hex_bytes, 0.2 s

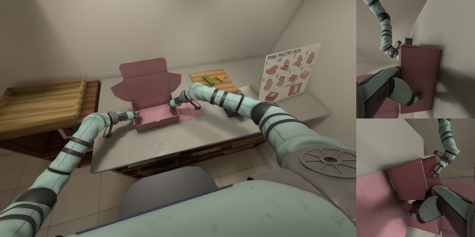R -18 567 446, -16 88 45, -94 0 -34, 0, tips 12 32 104, 17 41 105, 2 41 104. L -234 556 372, 4 75 66, -97 20 -16, 5, tips 9 -33 103, 17 -50 104, 4 -51 105. Base. Head -14 53. Camera 1398, 2 85 53, 100 -2 0

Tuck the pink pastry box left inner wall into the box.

8037FC7FE800800800FFA800800800800800800800800800820813823800800800FED7FC80D80D800800800800800800800800800800800
